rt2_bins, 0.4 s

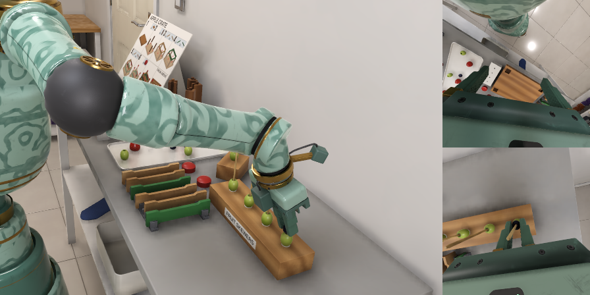R 306 -653 87, 36 -14 -92, -33 -94 1, 16. L 255 138 282, 0 0 -100, 0 100 0, 110. Base. Camera -282 -969 548, 69 58 -43, 67 -74 8

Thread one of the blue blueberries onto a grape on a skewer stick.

0 128 128 128 128 128 128 185 128 128 128 128 128 128 0 128 128 128
